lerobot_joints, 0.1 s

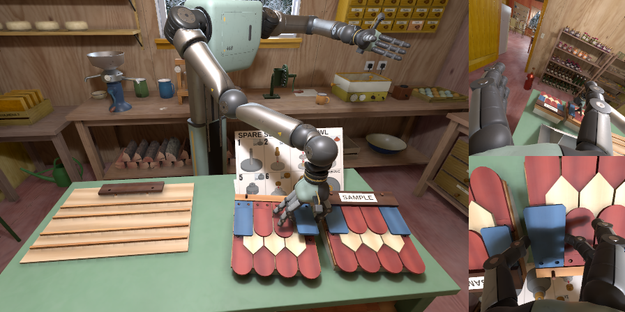R joints 46 0 -2 45 30 -91 108, 699 -272 120, 1 -2 -100, -73 -68 1, 52, tips 0 -36 145, 23 78 145, 0 34 146, -23 87 141. L joints 51 86 -54 124 -2 -5 -166, 626 265 542, 84 -54 -7, -50 -81 30, 126, tips 0 76 145, 23 -74 147, 0 -74 147, -23 -74 147. Torso joints 897. Base. Camera 902 -771 654, -60 59 -54, 70 72 0
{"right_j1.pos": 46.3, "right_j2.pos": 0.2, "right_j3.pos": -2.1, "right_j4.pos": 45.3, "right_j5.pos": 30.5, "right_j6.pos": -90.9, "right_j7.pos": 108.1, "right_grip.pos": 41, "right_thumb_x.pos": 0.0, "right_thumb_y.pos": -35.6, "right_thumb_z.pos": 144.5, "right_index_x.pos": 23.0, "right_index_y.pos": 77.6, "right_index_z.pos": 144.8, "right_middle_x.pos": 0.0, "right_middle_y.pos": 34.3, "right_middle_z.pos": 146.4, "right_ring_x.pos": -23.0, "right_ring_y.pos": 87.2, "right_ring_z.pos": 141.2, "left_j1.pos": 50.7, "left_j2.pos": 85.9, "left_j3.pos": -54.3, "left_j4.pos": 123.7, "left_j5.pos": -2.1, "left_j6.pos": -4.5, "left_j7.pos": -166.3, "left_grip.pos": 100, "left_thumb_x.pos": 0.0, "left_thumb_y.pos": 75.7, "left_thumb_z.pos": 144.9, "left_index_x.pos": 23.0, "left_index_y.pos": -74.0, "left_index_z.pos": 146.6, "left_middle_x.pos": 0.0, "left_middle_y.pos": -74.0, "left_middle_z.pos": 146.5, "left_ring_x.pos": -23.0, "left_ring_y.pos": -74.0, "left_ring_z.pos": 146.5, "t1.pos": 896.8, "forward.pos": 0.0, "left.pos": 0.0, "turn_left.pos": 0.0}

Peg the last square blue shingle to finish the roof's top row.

{"right_j1.pos": 44.8, "right_j2.pos": -0.1, "right_j3.pos": -3.3, "right_j4.pos": 47.7, "right_j5.pos": 31.7, "right_j6.pos": -92.0, "right_j7.pos": 108.0, "right_grip.pos": 29, "right_thumb_x.pos": 0.0, "right_thumb_y.pos": -11.4, "right_thumb_z.pos": 138.4, "right_index_x.pos": 23.0, "right_index_y.pos": 77.4, "right_index_z.pos": 144.9, "right_middle_x.pos": 0.0, "right_middle_y.pos": -2.6, "right_middle_z.pos": 133.4, "right_ring_x.pos": -23.0, "right_ring_y.pos": 88.8, "right_ring_z.pos": 140.5, "left_j1.pos": 50.8, "left_j2.pos": 85.8, "left_j3.pos": -54.3, "left_j4.pos": 123.7, "left_j5.pos": -2.2, "left_j6.pos": -4.6, "left_j7.pos": -166.3, "left_grip.pos": 100, "left_thumb_x.pos": 0.0, "left_thumb_y.pos": 75.8, "left_thumb_z.pos": 144.9, "left_index_x.pos": 23.0, "left_index_y.pos": -74.1, "left_index_z.pos": 146.5, "left_middle_x.pos": 0.0, "left_middle_y.pos": -74.1, "left_middle_z.pos": 146.5, "left_ring_x.pos": -23.0, "left_ring_y.pos": -74.1, "left_ring_z.pos": 146.5, "t1.pos": 896.9, "forward.pos": 0.0, "left.pos": 0.2, "turn_left.pos": 0.0}
